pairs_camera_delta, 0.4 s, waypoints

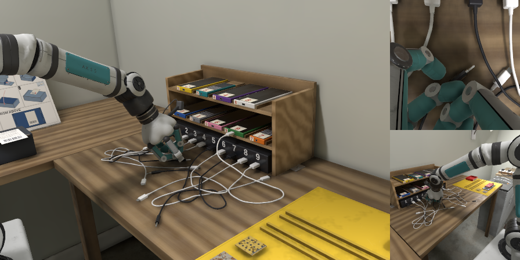R -46 82 1098, 51 76 40, -19 55 -81, 23, tips 0 -30 133, -21 7 91, 9 11 130, 14 1 115, 10 -10 116. Base. Camera 459, -7 -94 -34

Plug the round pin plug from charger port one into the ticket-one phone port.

position x=+4 y=+11 z=+9 rotation rx=+0.1 ry=+0.0 rz=-0.1 grip=-4 thumb thumb_x=+0 thumb_y=+0 thumb_z=+0 index index_x=+1 index_y=+0 index_z=+2 middle middle_x=-4 middle_y=-4 middle_z=-5 ring ring_x=-1 ring_y=-6 ring_z=-6 little little_x=+3 little_y=+6 little_z=-6 | base forward=+0 left=+0 turn_left=+0.0
